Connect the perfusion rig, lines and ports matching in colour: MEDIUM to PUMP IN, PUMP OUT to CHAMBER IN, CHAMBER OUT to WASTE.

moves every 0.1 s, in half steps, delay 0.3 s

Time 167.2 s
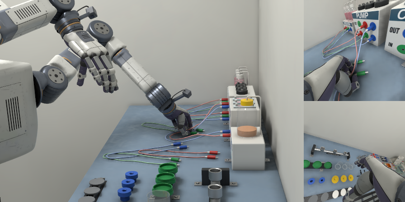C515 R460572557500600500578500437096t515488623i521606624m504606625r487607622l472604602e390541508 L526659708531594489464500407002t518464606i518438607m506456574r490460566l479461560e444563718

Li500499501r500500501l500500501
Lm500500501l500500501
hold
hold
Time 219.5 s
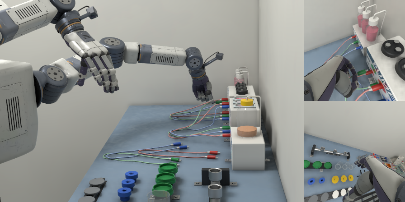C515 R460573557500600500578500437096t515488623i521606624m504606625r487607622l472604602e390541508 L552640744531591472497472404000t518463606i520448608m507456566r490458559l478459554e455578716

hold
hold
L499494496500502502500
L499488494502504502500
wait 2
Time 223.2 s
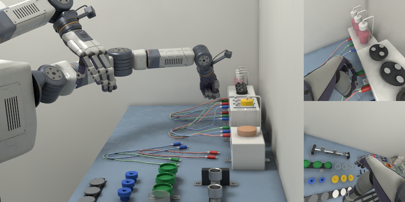C515 R459572557500600500578500437096t515488623i521606624m504606625r487607622l472604602e390541508 L560638742528592473497473404000t517462606i520447608m507455563r490457556l478458551e465587710

L509504495
L502504498
L500502502
L498502500
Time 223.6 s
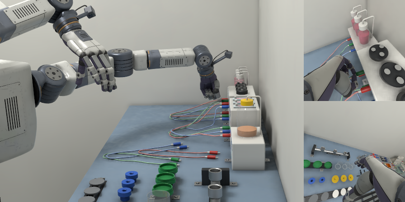C515 R459572558500600500578500437096t515488623i521606624m504606625r487607622l472604602e390541508 L560638742529592473497473404000t516462606i520447608m507455563r490457556l478458551e465587710

hold
Lt501494498i500506497
L500500500t501494497i500507496
Lt501493497
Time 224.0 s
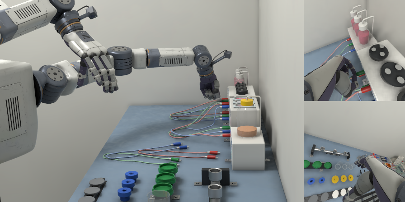C515 R460572557500600500578500437096t515488623i521606624m504606625r487607622l472604602e390541508 L560638742529592472496473404000t517463606i520447608m507455563r490457556l478458551e463585711

hold
Lt501495497i501505497
L500502500t501494497
L502502498i501506497
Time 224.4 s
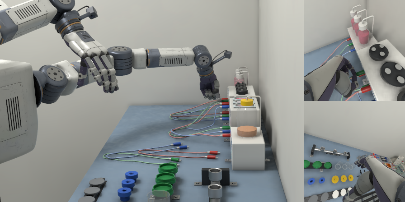C515 R460573557500600500578500437096t515488623i521606624m504606625r487607622l472604602e390541508 L560638742529592472496472404000t517463606i519448608m507455563r490457556l478458551e463585711

Lt501496498i500502498m500500502r500501502l501500501
Lt501501499i500495499m500501504r500501503l501500503
Lt501505501i499491500m500501509r500502508l501502506
Lt501506501i499490500m500501506r500501505
Li499494501
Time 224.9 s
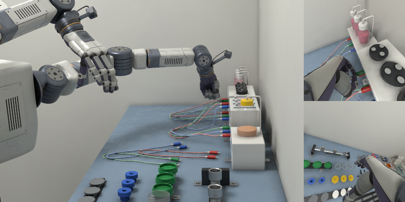C515 R460572557500600500578500437096t515488623i521606624m504606625r487607622l472604602e390541508 L560638742529592472496472404000t517463606i519448608m507455563r490458556l478458551e463585711

Lt500502500m499500504r500500502l500500502
Lr500500502l500500502
L500496502m500500502r500500502
L494480503m500500501r500500502
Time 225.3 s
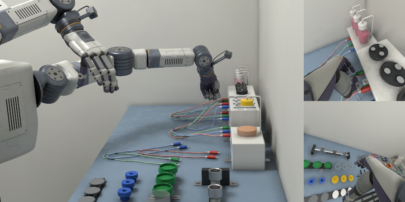C515 R460572557500600500578500437096t515488623i521606624m504606625r487607622l472604602e390541508 L560639742529592472496472404005t518468607i518438608m507457571r490459563l478460557e463585711

L483464504502500498500l501500501
L461454505509502495500
L439454505515504490500
L433464504522504487500
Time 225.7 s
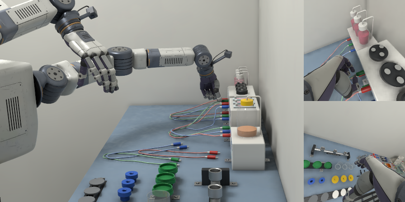C515 R460573557500600500578500437096t515488623i521606624m504606625r487607622l472604602e390541508 L560637742529592472496472404006t517468607i518438608m506457573r490459565l478460559e463585712

L443474501524506485500
L458480501526506485500
L466484500524506487500
L480490500513504492500
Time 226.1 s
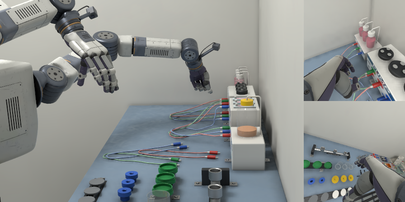C515 R460572557500600500578500437096t515488623i521606624m504606625r487607622l472604602e390541508 L549628744534592482493484402006t517468607i518438608m506457574r490459566l479461559e448570718

hold
hold
hold
hold
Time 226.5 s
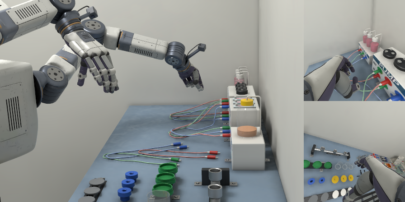C515 R460572557500600500578500437096t515488623i521606624m504606625r487607622l472604602e390541508 L542625744542590495488500401006t517468607i518438608m506457574r490459566l479461559e438561720

hold
L498498500 B502497500
B507489500
B515476501
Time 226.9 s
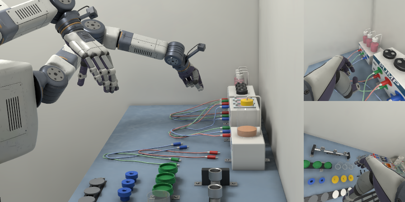C515 R460573557500600500578500437096t515488623i521606624m504606625r487607622l472604602e390541508 L542625744542590495488500401006t517468607i518438608m506457574r490459566l479461559e438561720

B522464501
B527456501
B531451501
B532449502
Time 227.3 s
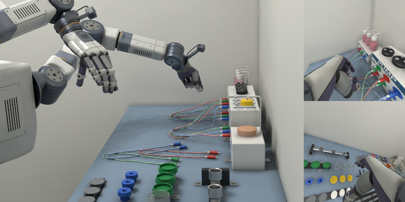C515 R460572553500600499578500437096t515488623i521606624m504606625r487607622l472604602e389541503 L541625740542590494488499401006t517468607i518438608m506457574r490459566l479461559e437561715

B530451502
B526457501
B520467501
B514478501
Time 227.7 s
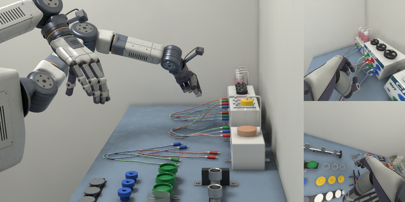C515 R457572528500600500578500438096t515488623i521606624m504606625r487607622l472604602e387541479 L538624716542590495488500401006t517468607i518438608m506457574r490459566l479461559e433561691

B506491500
hold
hold
hold
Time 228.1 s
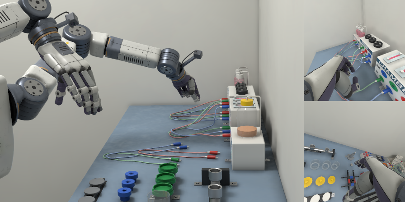C515 R455573510500600501578500438096t515488623i521606624m504606625r487607622l472604602e385541462 L535624698543590496489501401006t517468607i518438608m506457574r490459566l479461559e431561674

hold
hold
hold
hold
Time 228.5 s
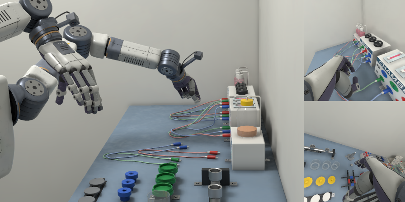C515 R455572511500600500578500438096t515488623i521606624m504606625r487607622l472604602e385541462 L535625699542590495489500401006t517468607i518438608m506457574r490459566l479461559e431561674

hold
hold
hold
L480510485500496500500
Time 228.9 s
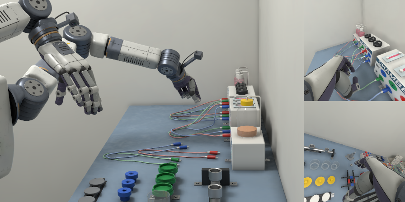C515 R455572511500600500578500438096t515488623i521606624m504606625r487607622l472604602e385541461 L535624698542590495489500401006t517468607i518438608m506457574r490459566l479461559e431561673

L459522471500490500500
L441530458500486500500
L431534451500484500500
L426536449500482500500
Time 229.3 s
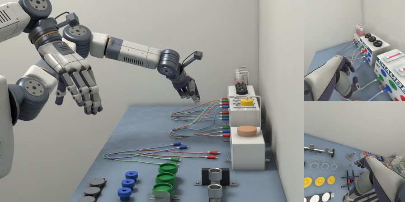C515 R455573510500600500578500438096t515488623i521606624m504606625r487607622l472604602e385541461 L534625697542590496490500401006t517468607i518438608m506457574r490459566l479461559e430560673

L428538447500482502500
L428538449500482502500
L430540449500484502500
L435548454500486500500
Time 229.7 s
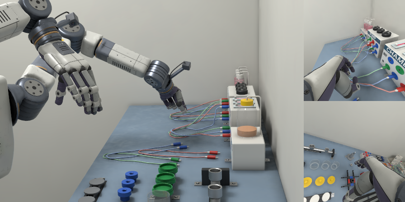C515 R455572510500600500578500438096t515488623i521606624m504606625r487607622l472604602e385541461 L520632687543590501501500400006t517468607i518438608m506457574r490459566l479461559e424556673

L446556461500488500500
L468556478498492502500
L489550493
L500530498
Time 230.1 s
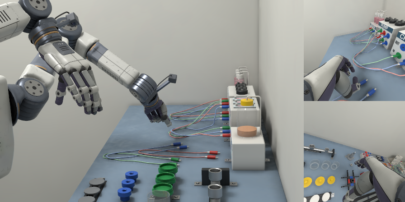C515 R455572510500600500578500438096t515488623i521606624m504606625r487607622l472604602e385541461 L505641677543590506513501401006t517468607i518438608m506457574r490459566l479461559e423555673

L500510500
hold
hold
L514512504
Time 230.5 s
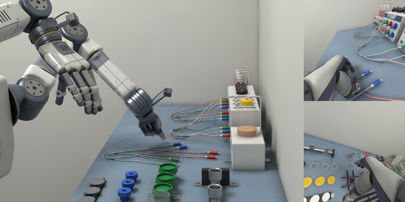C515 R455573511500600500578500438096t515488623i521606624m504606625r487607622l472604602e385541461 L501651674542590507517500401006t517468607i518438608m506457574r490459566l479461559e426558674

L527526507
L529534508
L524534505
L514528502
